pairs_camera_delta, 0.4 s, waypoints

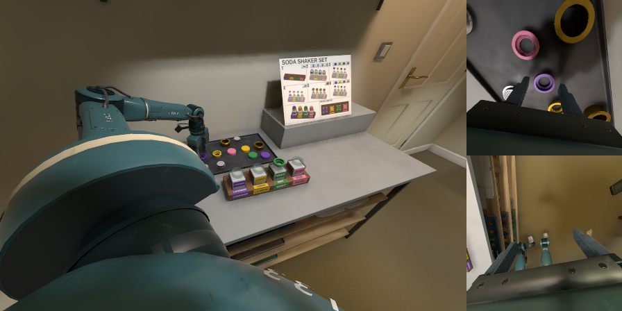R 522 161 169, 0 77 64, 59 52 -62, 110. L -154 -8 751, 1 77 64, 34 -60 72, 58. Base. Head 54 40. Camera 512, 0 -77 -64

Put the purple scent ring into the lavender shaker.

L: position x=+0 y=+7 z=+6 | head pan=-0.1 tilt=+0.0
